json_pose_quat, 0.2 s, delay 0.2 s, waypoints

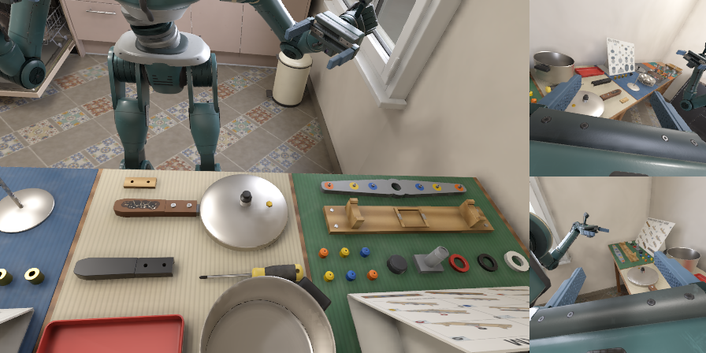R 322 -113 357, 26 96 -7, 96 -24 14, 110. L 342 369 297, 64 -76 -7, -75 -65 11, 110. Base. Camera 950 165 584, -64 17 -75, 11 99 13
{"right": {"position": [0.322, -0.113, 0.357], "rotation": [0.376, -0.546, -0.487, -0.569], "gripper": 0.110}, "left": {"position": [0.342, 0.369, 0.297], "rotation": [0.320, 0.679, -0.272, 0.603], "gripper": 0.110}, "base": [0.000, 0.000, 0.000]}

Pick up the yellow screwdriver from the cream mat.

{"left": {"position": [0.343, 0.369, 0.297]}, "base": [0.016, 0.013, -0.002]}
